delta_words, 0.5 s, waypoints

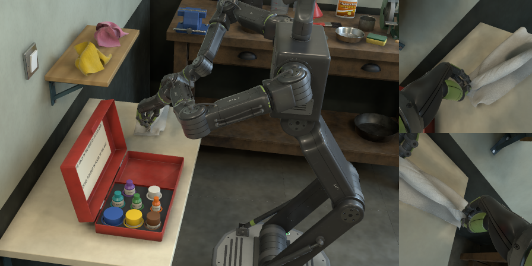R -79 1092 1982, -15 97 17, -97 -18 18, 0, tips 16 46 122, 23 55 125, 4 51 124, -10 43 56, -22 41 51. L -141 1087 1777, -4 100 1, 98 4 -22, 0, tips 19 -45 121, 26 -58 125, 5 -51 122, -10 -43 56, -22 -42 51. Base. Camera 1965, 3 53 85, 100 -5 0

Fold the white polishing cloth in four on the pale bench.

R left 2 down 12 away 1 tipnear 1 cw 1t503527485i497485493m501488493r499499500l500500500 L left 9 down 12 away 1 ccw 1 tipright 1t500475487i495517493m500508496r500500500l501501501 B500500500
